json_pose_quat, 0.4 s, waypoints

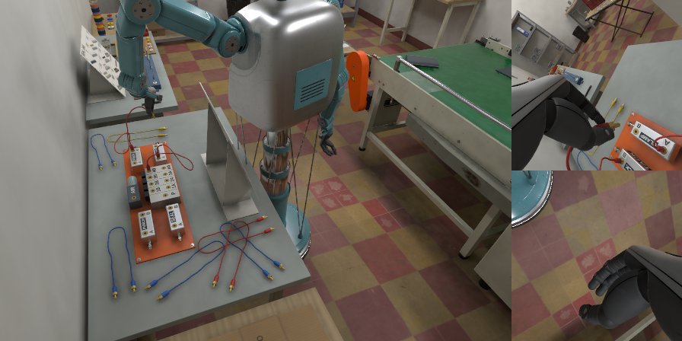R -21 -416 604, -68 -22 -70, 73 -11 -67, 25, tips 15 27 124, 21 67 125, 4 67 126. L 224 463 1084, 13 6 -99, -75 66 -6, 2, tips 19 -35 125, 16 -58 125, 7 -45 64. Base. Camera -901 860 1795, 58 -47 -67, -62 -78 2
{"right": {"position": [-0.021, -0.416, 0.604], "rotation": [0.171, -0.659, -0.645, 0.347], "gripper": 0.025, "thumb": [0.015, 0.027, 0.124], "index": [0.021, 0.067, 0.125], "middle": [0.004, 0.067, 0.126]}, "left": {"position": [0.224, 0.463, 1.084], "rotation": [0.073, -0.412, 0.908, 0.002], "gripper": 0.002, "thumb": [0.019, -0.035, 0.125], "index": [0.016, -0.058, 0.125], "middle": [0.007, -0.045, 0.064]}, "base": [0.000, 0.000, 0.000]}

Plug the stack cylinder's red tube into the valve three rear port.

{"right": {"middle": [0.004, 0.067, 0.125]}, "left": {"position": [0.187, 0.505, 1.029], "rotation": [0.175, -0.301, 0.937, 0.036], "gripper": 0.000, "thumb": [0.018, -0.041, 0.123], "index": [0.017, -0.052, 0.123]}}
